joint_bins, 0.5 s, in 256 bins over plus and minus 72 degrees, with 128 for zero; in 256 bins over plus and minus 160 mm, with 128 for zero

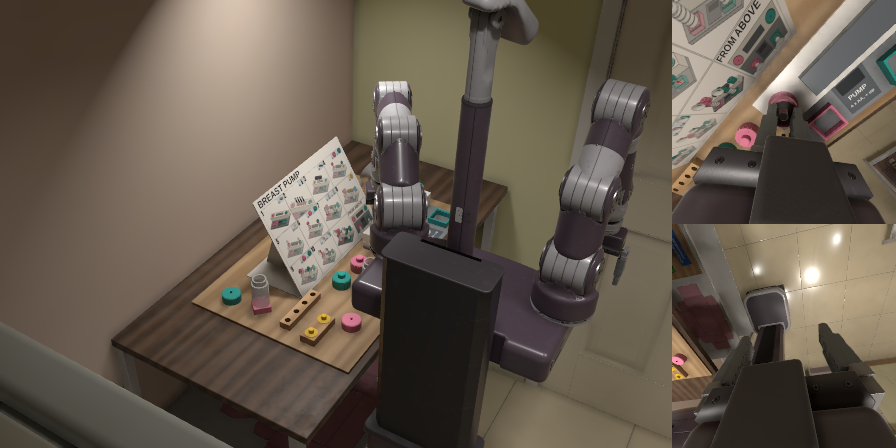R joints 3 6 15 140 0 20 -3, 289 -198 1140, 0 0 -100, 0 -100 0, 94. L joints 33 49 26 83 -1 14 1, 440 432 966, 12 8 -99, 54 -84 0, 22. Torso joints 889. Base. Camera -1184 -408 2250, 69 42 -58, 52 -85 0

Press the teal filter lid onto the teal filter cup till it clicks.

128 128 128 128 128 128 128 255 130 119 129 135 128 129 127 59 128 128 128 128
